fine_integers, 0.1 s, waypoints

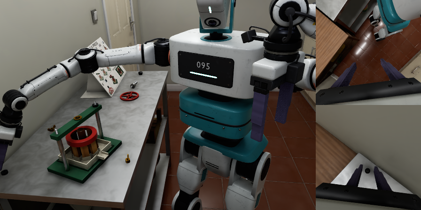R 668 -549 52, 41 -23 -88, -49 -87 0, 44. L 295 266 303, 0 0 -100, -98 18 0, 94. Base. Camera 837 409 641, -66 -59 -46, -64 77 -7
66801,-54904,5217,28392,-7374,7127,4370,29520,26581,30330,-20122,24114,-8,9378,0,0,0

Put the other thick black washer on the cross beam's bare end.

66801,-54903,4917,28391,-7349,7125,4370,29521,26586,30325,-20121,24116,-4,9378,0,0,6
